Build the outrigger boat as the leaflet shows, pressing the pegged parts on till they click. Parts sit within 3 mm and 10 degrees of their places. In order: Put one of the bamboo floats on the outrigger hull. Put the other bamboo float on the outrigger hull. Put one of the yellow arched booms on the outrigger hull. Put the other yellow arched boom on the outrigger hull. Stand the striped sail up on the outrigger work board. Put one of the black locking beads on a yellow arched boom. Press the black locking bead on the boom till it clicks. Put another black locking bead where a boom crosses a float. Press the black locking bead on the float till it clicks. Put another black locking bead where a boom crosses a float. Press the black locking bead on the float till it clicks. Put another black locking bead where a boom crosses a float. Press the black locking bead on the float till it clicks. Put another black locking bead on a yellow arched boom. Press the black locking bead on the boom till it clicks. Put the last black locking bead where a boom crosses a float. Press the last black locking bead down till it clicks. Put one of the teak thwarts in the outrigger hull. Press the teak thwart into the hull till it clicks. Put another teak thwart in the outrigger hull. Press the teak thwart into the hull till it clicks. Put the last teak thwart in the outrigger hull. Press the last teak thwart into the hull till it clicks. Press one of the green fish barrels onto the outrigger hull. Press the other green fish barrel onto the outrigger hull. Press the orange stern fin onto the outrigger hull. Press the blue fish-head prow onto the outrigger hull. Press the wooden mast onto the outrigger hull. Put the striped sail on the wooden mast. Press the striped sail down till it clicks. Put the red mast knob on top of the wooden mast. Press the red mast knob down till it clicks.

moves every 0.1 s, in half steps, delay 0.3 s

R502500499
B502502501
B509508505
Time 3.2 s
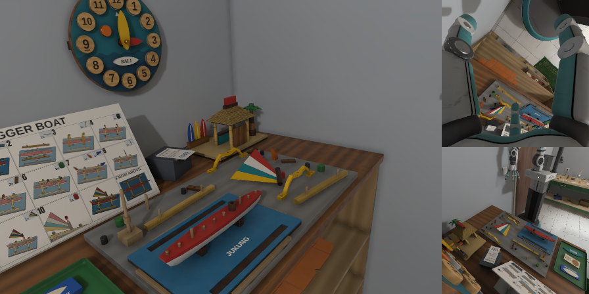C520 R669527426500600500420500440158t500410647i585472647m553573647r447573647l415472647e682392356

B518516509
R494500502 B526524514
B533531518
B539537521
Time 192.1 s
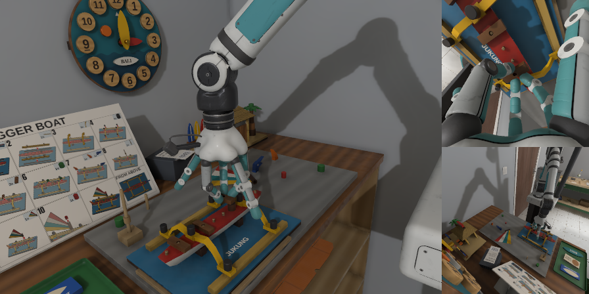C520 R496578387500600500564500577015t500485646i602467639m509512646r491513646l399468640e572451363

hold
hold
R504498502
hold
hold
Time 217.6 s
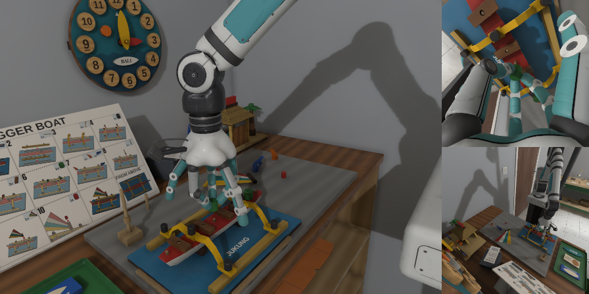C520 R491576381500600500558500582016t500485646i589471645m510514646r491513646l411471645e570452361

R504516499
R504520499
R504520499
R503518498
R502518499
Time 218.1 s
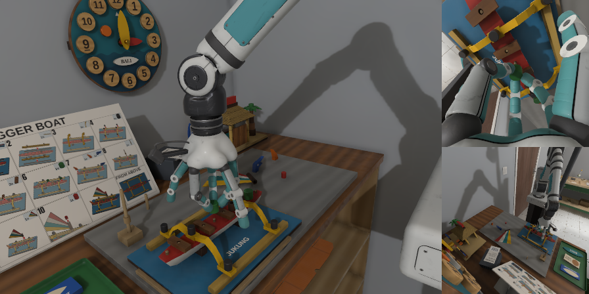C520 R491578381500600500558500582016t500485646i589471645m510514646r491513646l411471645e569452361

R503510500
Rt500519488m489484488r511487490
hold
hold
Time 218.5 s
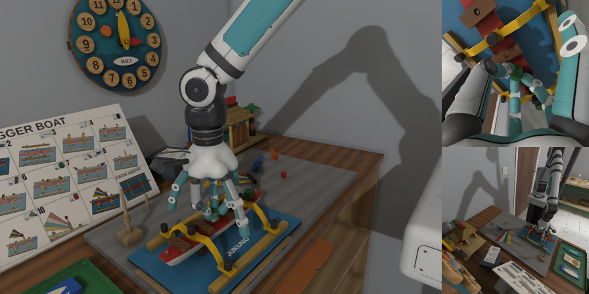C520 R491582381500600500558500582016t500485646i589471645m510514646r491512646l411471645e567454361

Rt500528480i501500500m485477482r515480484l499500500
R503502500t500532475m483474478r518477480
R503508500t500532474m482474477r518477479
R503514500i499500500m482473477l501500500
R503520500499500498500r518477479
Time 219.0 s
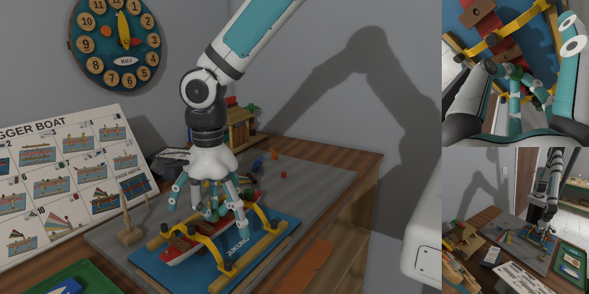C520 R491582381500600500558500582015t500485646i589471645m510514646r491512646l411471645e567454361

R504524502
R504528502m483475479r518475478
R504534502
R503534500
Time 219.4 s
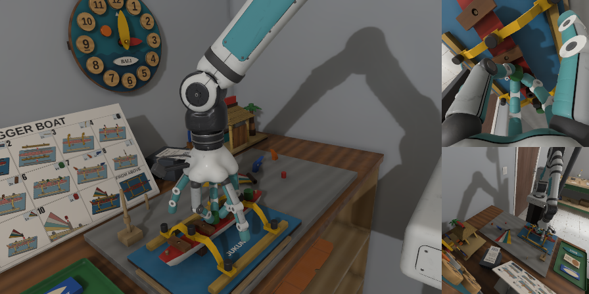C520 R491584380500600500558500582015t500486645i589471645m509514645r491512646l411471645e566454362

R502526503
hold
hold
R502508503t500517489m491486491r511488491
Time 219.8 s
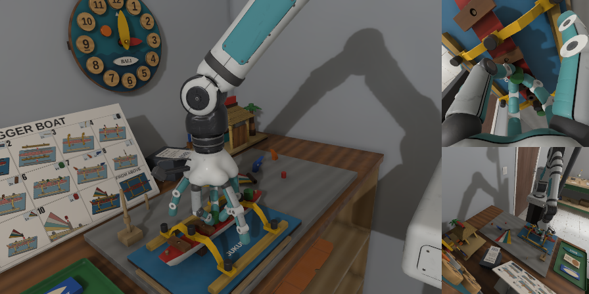C520 R491585380500600500558500582014t500486645i589471645m509515645r489509645l411471645e565455362

R504494502t500499500m500499500r501500500
R502494503m500499500r499500500
R502494503m500500499
Rt500500499m500501499r500501499
Rt500499500i502499499m500502500l498499499
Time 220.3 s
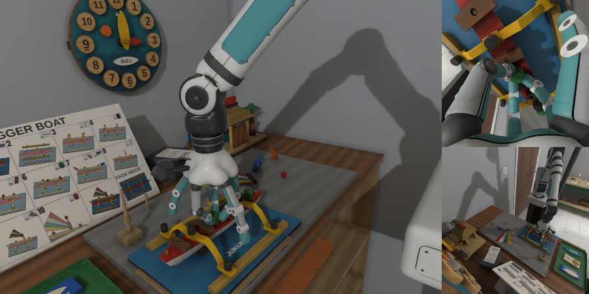C520 R491585380501600500558500582016t500485645i589471645m510515645r489510645l411471645e565455362

Rt500499499r500502499
Rr500501500
hold
R503492500m500503501
R504472505
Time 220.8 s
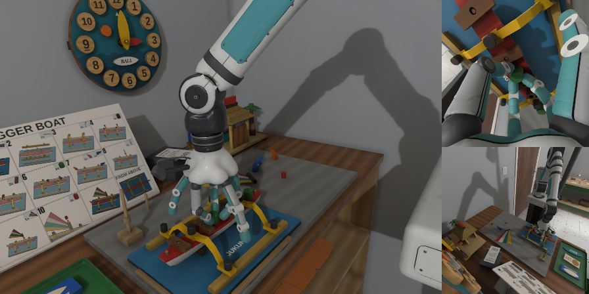C520 R492585381501600499558500582018t500483645i590471644m511515645r488511645l410470644e565455362

R509454516500496500500m499503500
R524456542500488500500t500501500m499500500
R535466569500480500500t500499501i509497495m500499500r500503501l491497495
R541482587500474497500t500498502i515495491m501499501r500504501l487496493
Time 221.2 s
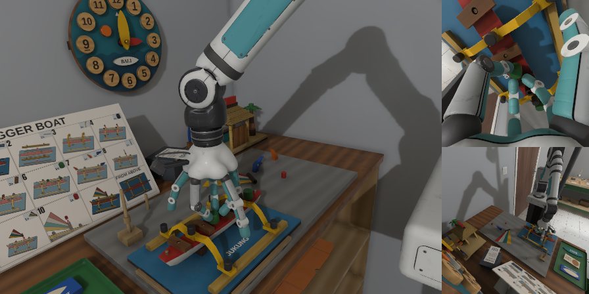C520 R492581382501600499557500582021t500482645i591470644m511517645r487512645l409470644e567454362

R543494593500470497500t500497501m502499501r500504501l487496492
R544498595500468497500t500498501i511497492m502500501r500503501l488496491
R547498595500468497500i509497493l490497492
R547500595502464496500i507498494
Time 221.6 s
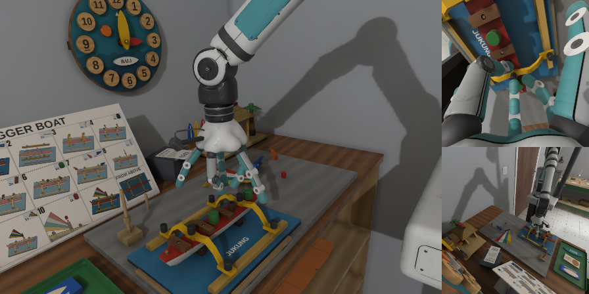C520 R499575397502600500543500590022t500481646i600467639m511517646r488514646l400467639e573451365

R544500595502462496500t500499500i505498496l495499496
R544498595502462496500r500501500
R547498595500460497500
R544498595502460499500
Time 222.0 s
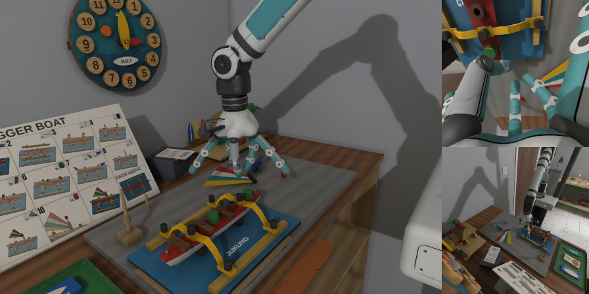C520 R508575418504600500518499598025t500480646i611464631m512517646r488516646l389464630e575452372

R544500595503460498500
R544498595502458496500
R546500593502460496500
R544500595502462496500
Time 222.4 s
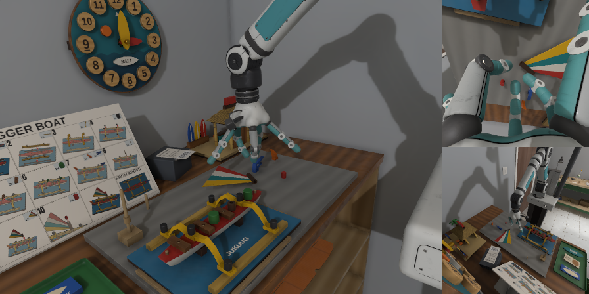C520 R518575439505600502488499599026t500479646i613463629m512517646r488517646l387464629e576454380

R544498595502462496500
R544498595502462499500
R546498593502464499500
R546500593502468496500
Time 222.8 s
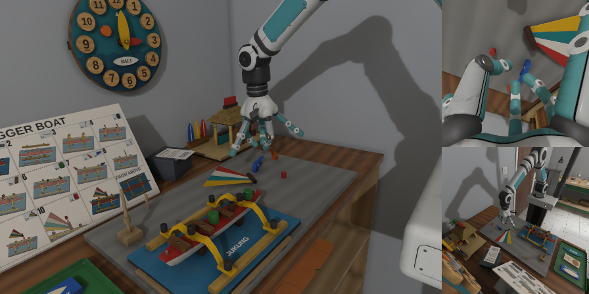C520 R527575460507600504459499591026t500479646i613463629m512517646r488517646l387464629e577458389

R544506592502470496500
R535530576502474499500
R527552555502478499500
R515556529502484499500
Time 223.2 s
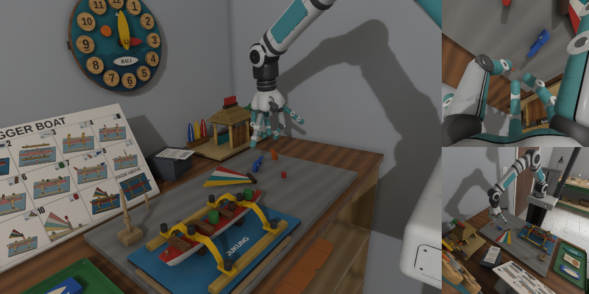C520 R537576481507600506436500577026t500479646i613463629m512517646r488517646l387464629e579464399

R506546508502490499500
R502524499
hold
hold
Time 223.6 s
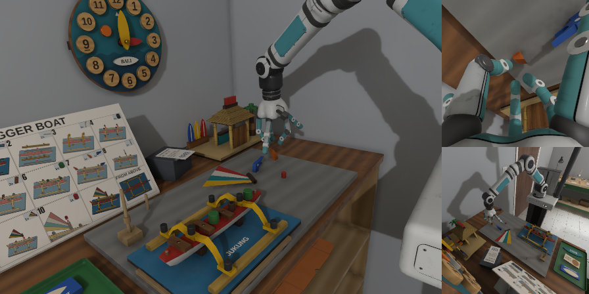C520 R542586492507599507426501567026t500479646i613463629m512517646r488517646l387464629e578472409

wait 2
R500498497
hold
R499498498
hold
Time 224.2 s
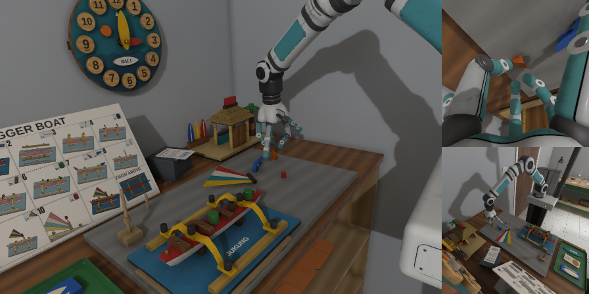C520 R542588492508599508425500566026t500479646i613463629m512517646r488517646l387464629e578473410

hold
hold
R502520499
R500540497
R500546497
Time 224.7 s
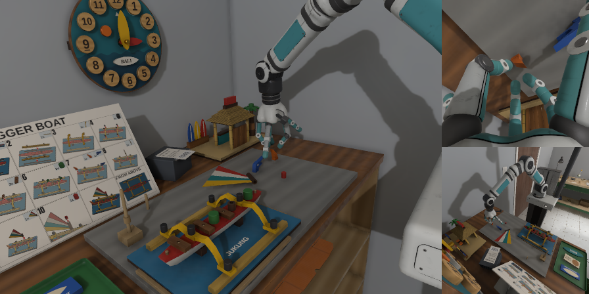C520 R541588492508599508425500566026t500479646i613463629m512517646r488517646l387464629e578473410

R502538499
R502520499
hold
hold
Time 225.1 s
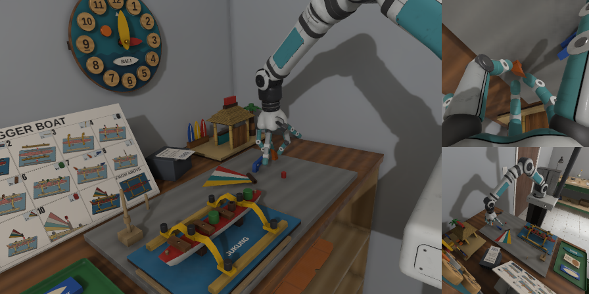C520 R541595492508599508425500566026t500479646i613463629m512517646r488517646l387464629e576476412

R502498499t500501500m499499500r501499500
Rt500504500m498497500r503496500
hold
Rt500504500m497496500r503496500
Rt500504500m497496500r503496500
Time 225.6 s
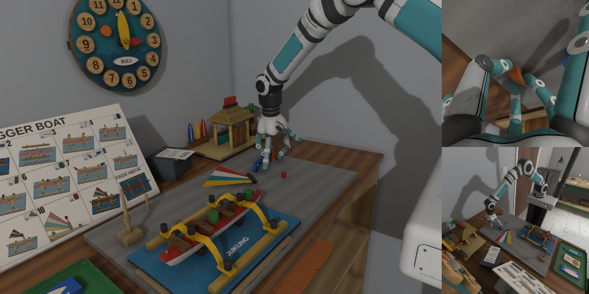C520 R541598492508599508425500566026t500479646i613463629m512517646r488517646l387464629e576477413

Rt500504500m497496500r503496500
Rt500504500m497496500r503496500
Rt500505500r502497500
Rt500505497m497496497r503495497l501500501
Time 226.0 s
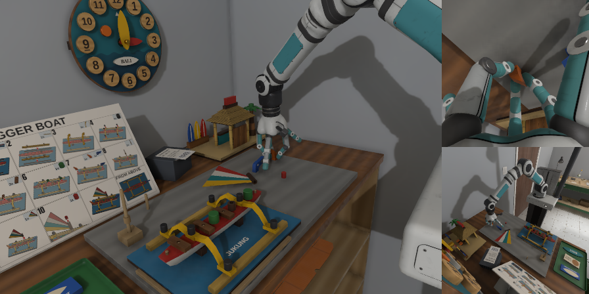C520 R541598492508599508425500566016t500484646i613463629m509513647r491513647l387464629e576477413

Rt500511493i497501503m494491493r506490493l504501503
R502496499t500516489i493503506m491487490r509486489l507502506
R502486499i493503506m492488491r508488490
R502472499t500516490i494502505m492488492r508487491l506502505
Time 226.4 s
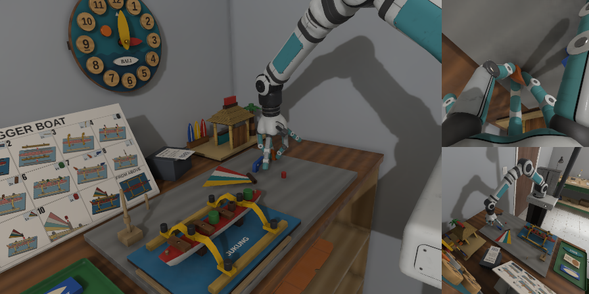C520 R541598492508599508425500566011t500486647i613463629m508511647r493511648l387464629e576477413

R501452494i494502505l506502505
R497430490i494502504l506502505
R489414476i494502504l506502504
R480410457
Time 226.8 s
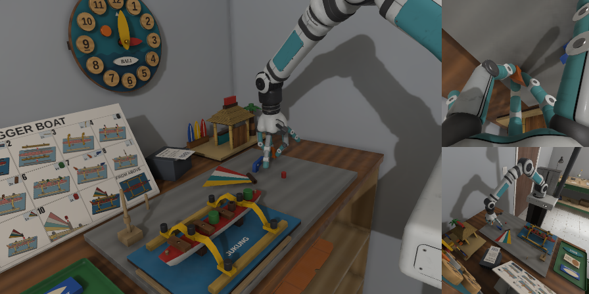C520 R541595492507599508425500566008t500487646i606466635m507510646r493510646l394466635e576476412

R469424436i494502503m493488492l502500501
R460444420i494502503l504501502
R454468409
R450484405i494502503l504501503
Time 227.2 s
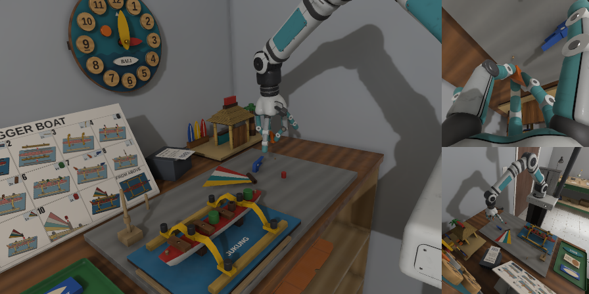C520 R539578486507599509425500566008t500487646i599468640m507510646r493510646l401468641e579467403

R450494405l504501502
R452498403
R452500403l499500499
R451498402l501500500
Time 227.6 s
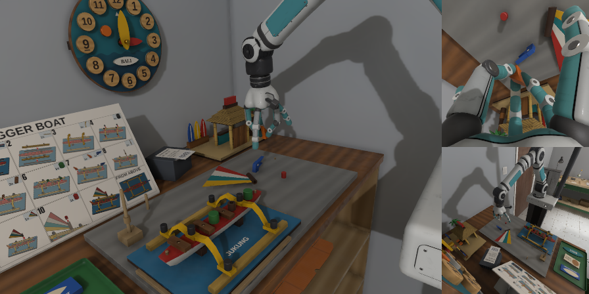C520 R528570467508599509425500566008t500487646i593470643m507510646r493510646l404469642e578459391

R451498402l502501501
R450498405
R450498405
R452498403
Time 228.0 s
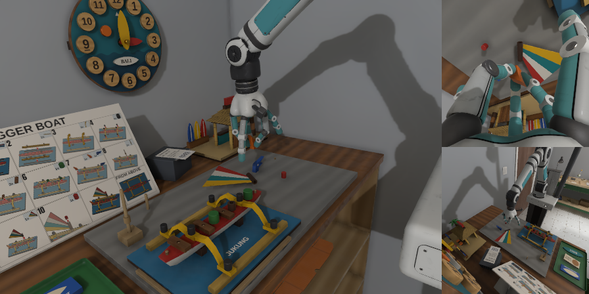C520 R517570446508599509425500566008t500487646i590471645m507510646r493510646l406469643e576455381

R452498403
R452498403
R453498405
R453498405
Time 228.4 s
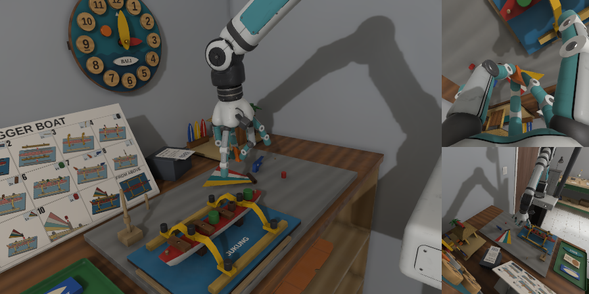C520 R506570425508599509425500566008t500487646i590471645m507510646r493510646l409470645e573453373

R452498403
R450498405
R450498405
R452498403
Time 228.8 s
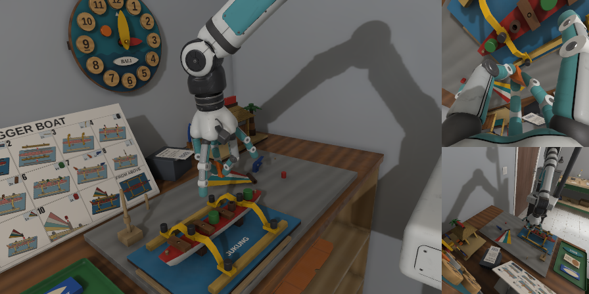C520 R494570403508599509425500566008t500487646i590471645m507510646r493510646l409471645e570453366

R452500403
R453504405500502503500
R454510409
R459518416
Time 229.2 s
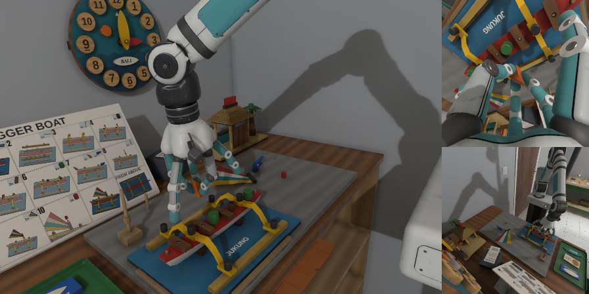C520 R483570382508599509425500566008t500487646i590471645m507510646r493510646l409471645e564455359

R471528442
R486530468t500516490m494487493r507487492l501500500
R496518488
hold
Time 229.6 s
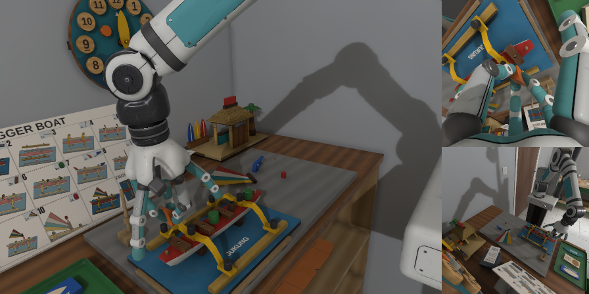C520 R472573362507599509426499567008t500487646i590471645m507510646r493510646l409471645e556460353

hold
hold
hold
hold
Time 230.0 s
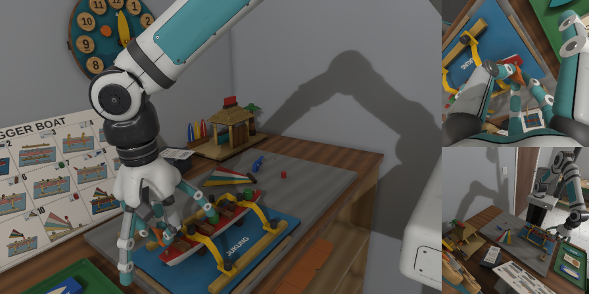C520 R470577357507599509426499567008t500487646i590471645m507510646r493510646l410471645e553462351

R504498502
hold
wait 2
R503506500
R503514500
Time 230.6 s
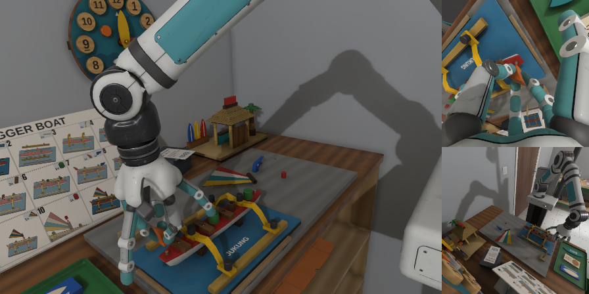C520 R470578358507599508426500567008t500487646i590471645m507510646r493510646l410471645e553462351

R502516499
R502516499499500498500
R502516499
R503514500
R503506500
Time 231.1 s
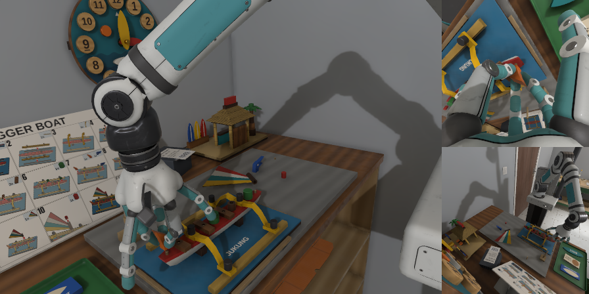C520 R470580357507599508426500567008t500487646i590471645m507510646r493510646l410471645e552463351

hold
R504500499
hold
Rt500520487m492484489r508484489
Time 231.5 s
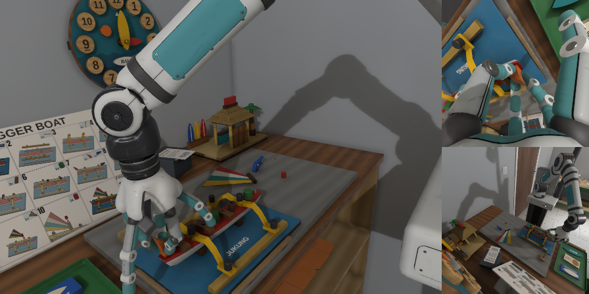C520 R470583358508599508426500567008t500487646i590471645m507510646r493510646l410471645e550464351

Rt500529477i501499499m486477480r514476480l499500499
Rt500533472i501500500m484474476r516473476
R504504499i501500500l500500501
R504508499i499500500l501500501
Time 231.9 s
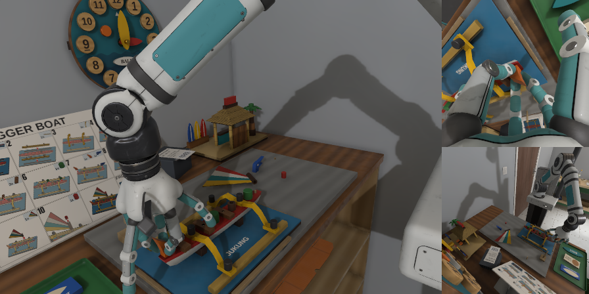C520 R470583357508599508426500567008t500487646i590471645m507510646r493510646l410471645e550464351

R504514499
R504522499
R504528499
R506532501t500531474m483475476r518474475
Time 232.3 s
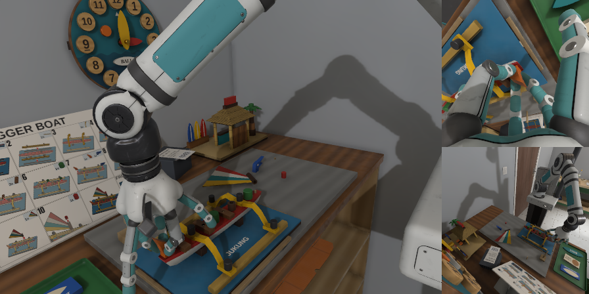C520 R470584357507599508426500567007t500488645i590471645m506509646r494509646l410471645e550465351

R506532501
R506532501499500498500
hold
hold
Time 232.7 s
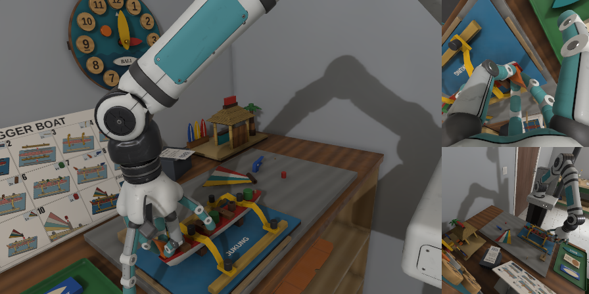C520 R469585357506599508426499567006t500488645i589471645m505510645r494509646l411471645e549465351

R506512501t500518489m491486491r510486490
R506496501t500501500m500499500r500499500
R506492501t500499500m500500499r499500500
Rm500500499r500500499
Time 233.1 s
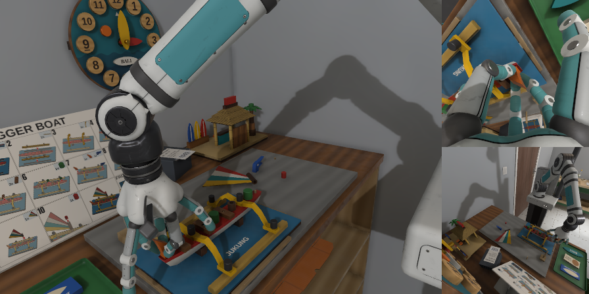C520 R469585357506599508425499567006t500488645i589471645m505510645r494509646l411471645e549465351

Rt500500499m500500499r500500499
Rt500499499i502500499m500500499r500500499l498500499
Rt500495499i504499498m503503499r497504499l496499498
Rt500489500i513496493m507507500r493508499l487496492
Rt500491501i514495492m508508500r492509499l487496492
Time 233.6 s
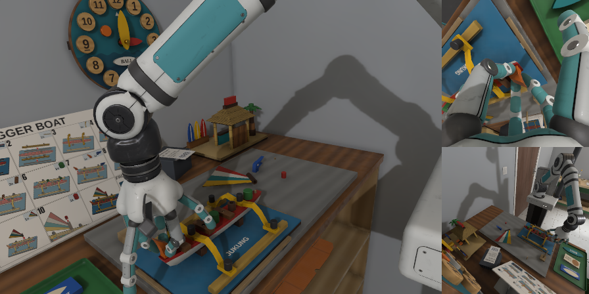C520 R470584357507599508426500567012t500486646i589471645m507512646r492512647l411471645e550465351

R503494500t500495502i516495489m506505502r495506501l487496492
R505476506i512496491m502502501r498502501l489496492
R509454516l491497492
R521444542498498501500i505498496l494498494
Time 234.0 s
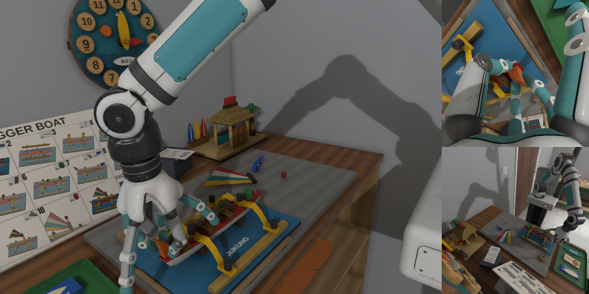C520 R470584357507599508426500567028t500477645i599468639m512517645r487518645l401468640e550464351

R535448569l496499496
R544464587497498502500l497499498
R547480595497498502500
R546492598497498502500
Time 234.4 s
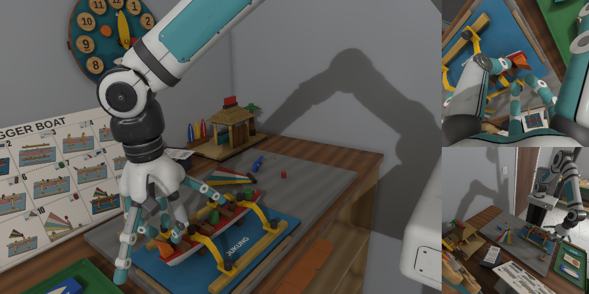C520 R472576362507599507425500566032t500476647i611464630m514520646r485520646l390464631e555461353

R546496598
R549498598497498502500
R549498598498498504500
R549498598498498504500
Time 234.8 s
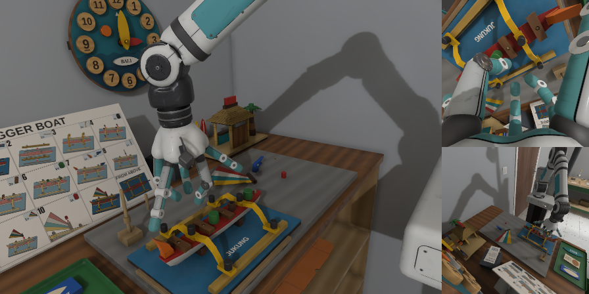C520 R481571382505600505424501565032t500476647i612463629m514520646r485520646l387463629e564455360

R548498597497498502500
R548498597497498502500
R546498598497498502500
R548498599498498504500
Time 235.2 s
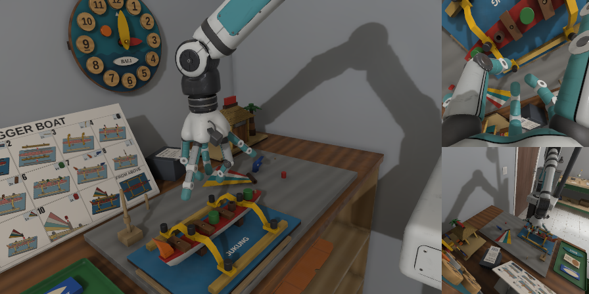C520 R491571404502600502423500564032t500476647i612463629m514520646r485520646l387463629e569454368

R549500598498498504500
R548498597497498502500
R548500597497498502500
R546500598498498504500
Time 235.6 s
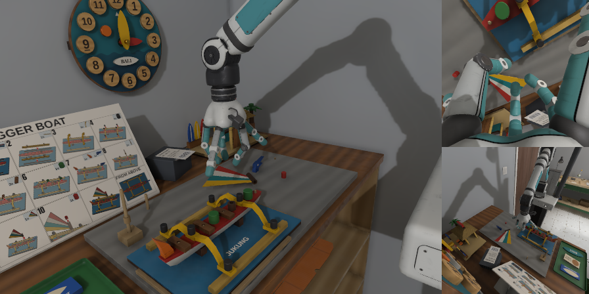C520 R501571425500600499422500563032t500476647i612463629m514520646r485520646l387463629e573454376

R549502598498498504500
R548512597497498502500
R546528591497498502500
R537550575
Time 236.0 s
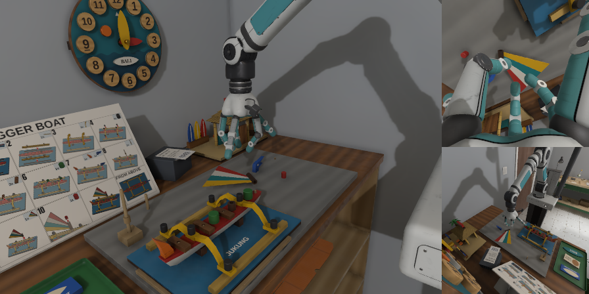C520 R511571447497600496421500561032t500476647i612463629m514519646r485520646l387463629e575457386

R528564557500500503500
R516562531
R508548511500500500500
R503524500
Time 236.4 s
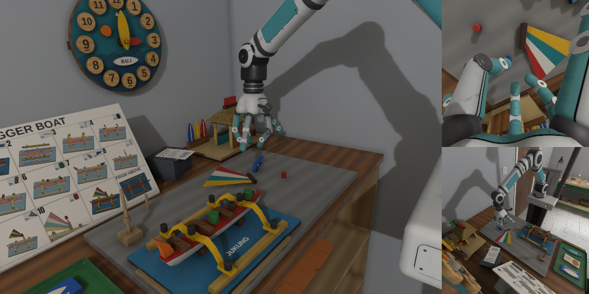C520 R521578466495600493420500560032t500476647i612463629m514520646r485520646l387463629e575464398

R502506499
hold
hold
hold
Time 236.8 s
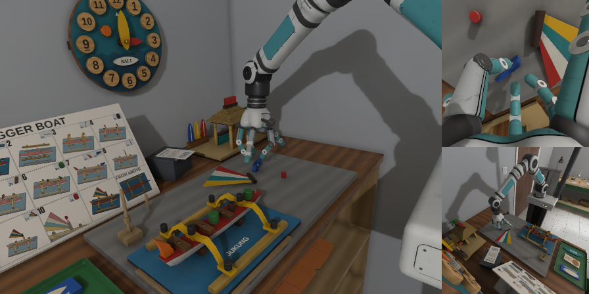C520 R523588471495600493420500560032t500476647i612463629m514520646r485520646l387463629e573470404

hold
R500498497
hold
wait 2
R500518500
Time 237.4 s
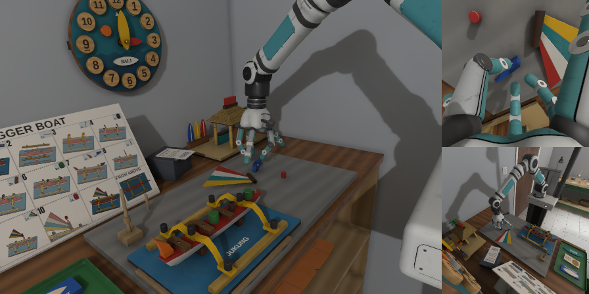C520 R523588470495600493420500560032t500476647i612463629m514520646r485520646l387463629e573470404

R500538500
R502542499
R502532499
R502518499
R502504499
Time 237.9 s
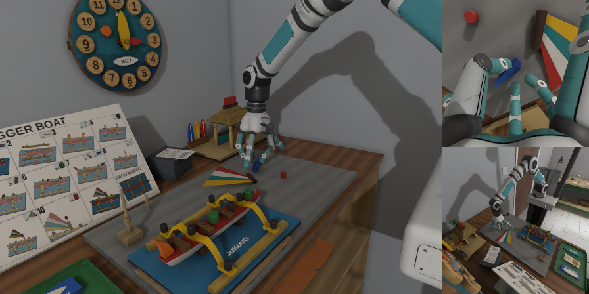C520 R522593470495600493420500560032t500476647i612463629m514520646r485520646l387463629e572472405

hold
hold
Rt500502500m500499500r501499500
Rt500505500m498497500r503497500
Rt500505500
